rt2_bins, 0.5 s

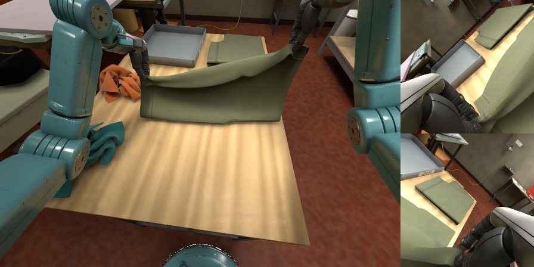R 661 -249 946, 0 0 -100, 99 -14 0, 0, tips 15 37 124, 21 51 126, 2 50 125. L 667 173 854, 0 0 -100, -99 13 0, 1, tips 15 -34 125, 22 -49 125, 6 -51 125. Base. Head 0 55. Camera 233 0 1153, 57 0 -82, 0 -100 0

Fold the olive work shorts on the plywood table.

0 128 128 127 128 128 128 255 128 128 128 128 128 128 128 128 128 128 128 128 128 128 128 255 128 128 128 128 128 128 128 128 128 128 128 128 128 128
